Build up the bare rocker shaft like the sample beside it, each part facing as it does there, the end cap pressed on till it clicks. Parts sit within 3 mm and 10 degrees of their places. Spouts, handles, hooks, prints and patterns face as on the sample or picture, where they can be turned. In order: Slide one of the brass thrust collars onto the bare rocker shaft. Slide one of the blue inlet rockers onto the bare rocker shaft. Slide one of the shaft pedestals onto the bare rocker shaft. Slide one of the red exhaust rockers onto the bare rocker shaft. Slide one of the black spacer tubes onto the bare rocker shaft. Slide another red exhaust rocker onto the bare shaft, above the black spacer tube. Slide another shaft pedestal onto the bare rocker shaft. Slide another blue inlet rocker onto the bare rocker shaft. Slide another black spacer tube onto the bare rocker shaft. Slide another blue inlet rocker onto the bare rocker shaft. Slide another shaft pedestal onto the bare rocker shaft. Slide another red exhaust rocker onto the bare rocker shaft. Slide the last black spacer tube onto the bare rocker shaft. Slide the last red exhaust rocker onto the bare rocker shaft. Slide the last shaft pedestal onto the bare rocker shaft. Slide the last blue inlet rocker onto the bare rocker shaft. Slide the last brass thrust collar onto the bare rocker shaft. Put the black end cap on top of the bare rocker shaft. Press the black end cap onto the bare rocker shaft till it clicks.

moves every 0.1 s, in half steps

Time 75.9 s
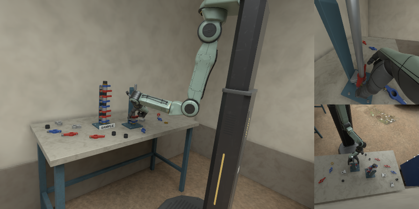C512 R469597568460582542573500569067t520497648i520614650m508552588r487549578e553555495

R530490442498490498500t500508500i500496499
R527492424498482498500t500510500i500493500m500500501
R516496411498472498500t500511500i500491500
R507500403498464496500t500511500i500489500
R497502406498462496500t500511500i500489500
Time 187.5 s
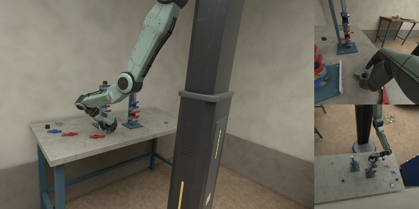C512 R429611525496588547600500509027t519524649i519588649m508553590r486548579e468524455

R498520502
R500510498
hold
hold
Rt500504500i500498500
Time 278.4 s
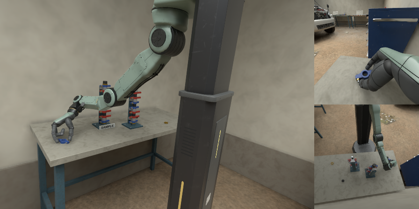C512 R378614480533582453418500442025t520525649i519587650m508552589r486548580e448547479

hold
Rt499501500
Rt499502500i500497500
Rt499505500i501494500
Rt499505500
Rt499505500i501494500
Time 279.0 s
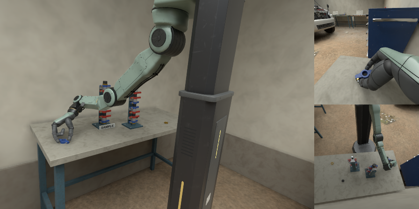C512 R378614480533582453418500442020t521528649i520582650m508552589r486548580e447547479

Rt498505500i500494500
R500502498t498505500i500494500
Rt499506500i500499500
Rt499506498i501495498
Rt500513496i502487496m500500497r500501497
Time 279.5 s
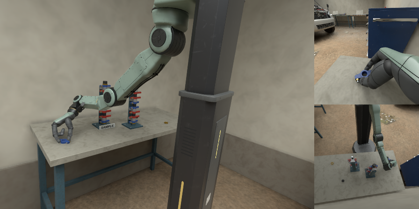C512 R378614480533582453418500442015t521531649i521579651m508552589r486548580e447547479

Rt500518495i503480494m500500496r500500496
Rt500520495i503480494
R500494500m500500496r500500497
R500486500m500500496r500500497
R500476500t502516496i502485496m500500496r500500497
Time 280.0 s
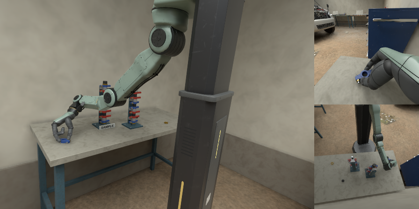C512 R378613480533582453418500442013t519532649i521576650m508552583r486548574e448547478

R500470500t502510498i501490498m500500496r500501497
R500470500t502509498i501491498m500500496r500501497
R500478500t503511498i502489497m500500496r500501497
R500488500t502513497i502486496m500501497r500501497
Rt502515496i502484495
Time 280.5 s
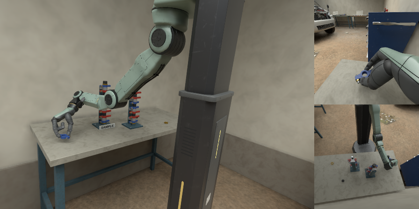C512 R378607480533582453418500443014t520532649i521577650m509553577r486550570e449549477

Rt502518495i503483494m500501499r500501498
Rt502519495i503481494r500502499
R502498498i503482494
R505490488500508500500
R510482475500518500500
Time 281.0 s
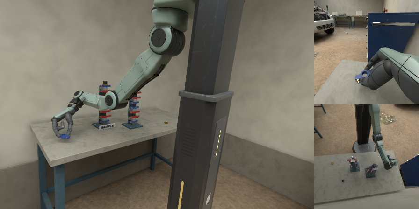C512 R378606479532582452417500445014t520532649i521576650m509554576r486552568e451551476

R520474475498524500500
R527470478498526500500
R529466486498528498500
R534458494496532498500
R540450505496534498500
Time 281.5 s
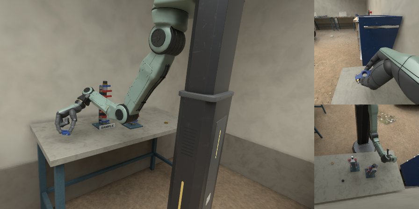C512 R384597474518581445405500469014t520532649i521576650m509554576r486552568e468565466

R549446517496534498500
R552442528496536500500
R555440540496536500500t503519495
R558438548496536498500
R560436556496536498500
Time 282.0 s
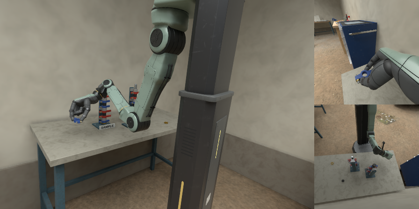C512 R398580482497580440400499504014t520532649i521576650m509554576r486552568e483572461

R563436564496534500500
R563436566496534500500
R561436568496534498500
R561436568496532498500
R561436568496532500500
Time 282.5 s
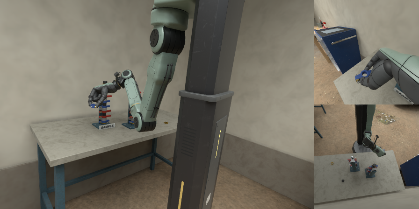C512 R415562500476578442407500537014t520532649i521576650m509554576r486552568e491572465

R561438568498532500500
R561438570498534500500
R561440572498534500500
R561442574500532500500
R560446576500532500500
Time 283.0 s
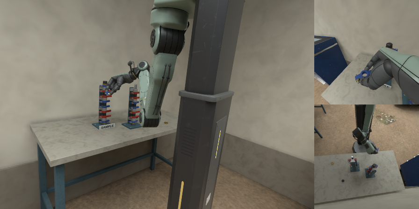C512 R430547517459576450422500563014t520532649i521576650m509554576r486552568e496569475

R560448578500532498500
R560452580500532498500
R558456582502532498500
R558462584504530496500
R556466586504528496500
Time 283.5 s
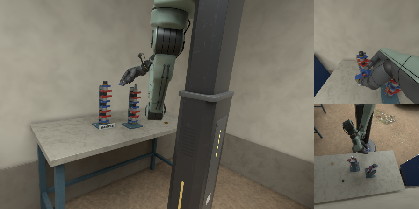C512 R448533541446577467448500585014t520532649i521576650m509554576r486552568e502563488

R555472590504528494500
R553480593504530494500
R551486591503530492500
R546490581503530492500
R532498560504528494500
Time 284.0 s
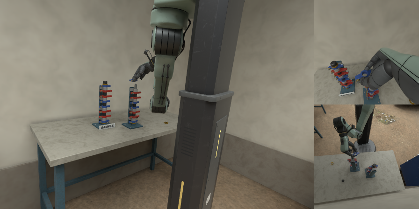C512 R461528564443580482471501596014t521532649i521576650m509554576r486552568e507556499

R519506537502526496500
R509508515502518498500t504519495
R502506504502512498500
R500504502502508498500
R498504500500504500500
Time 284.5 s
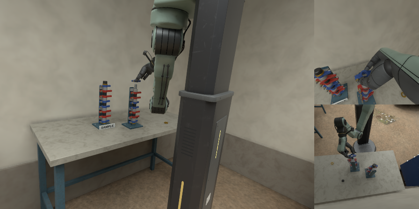C512 R465530571443582494489500599014t522532649i521576650m509554576r486552568e506557497

R498502500500502500500
hold
hold
hold
R500502500500496500500
